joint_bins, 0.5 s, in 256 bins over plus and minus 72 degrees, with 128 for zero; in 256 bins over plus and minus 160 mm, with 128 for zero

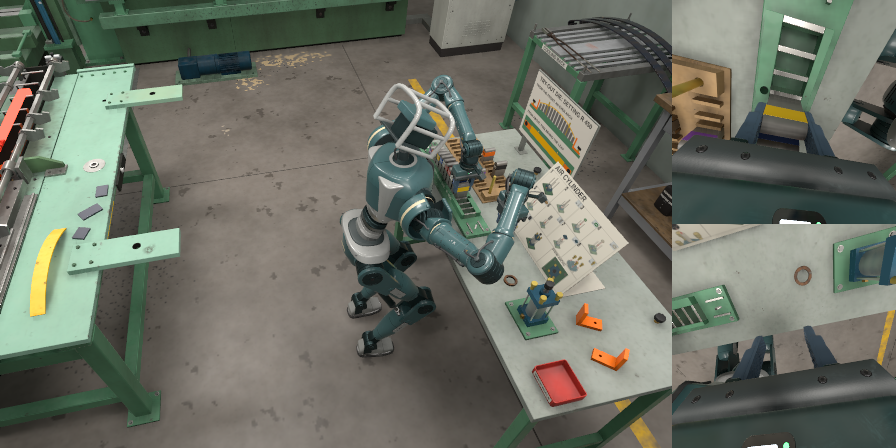R joints 154 73 -115 120 -55 113 -130, 291 -321 1091, -1 0 -100, 0 -100 0, 54. L joints 125 20 -110 120 -64 70 -1, 323 35 939, 1 1 -100, -100 0 -1, 50. Torso joints 306. Base. Camera -487 -1217 2229, 14 67 -73, 98 -22 -1

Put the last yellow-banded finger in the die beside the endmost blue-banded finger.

128 128 128 128 128 128 128 126 127 128 128 128 128 128 128 141 128 128 128 128
